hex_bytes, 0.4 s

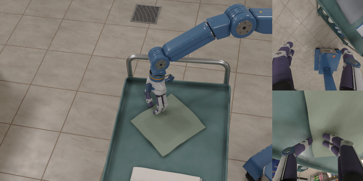R -33 1432 1106, -12 97 -19, 61 -8 -79, 26, tips 0 -22 145, 12 21 146, -12 21 146. L 348 1435 607, 0 100 0, -53 0 85, 126, tips 0 75 145, 12 -74 147, -12 -74 147. Camera 2261, -6 77 64, 100 7 0

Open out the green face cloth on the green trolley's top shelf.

7F78277DFA148C97C5D3F8007E680C80080480A80080880C800800800800800800000800800800800800800800800800
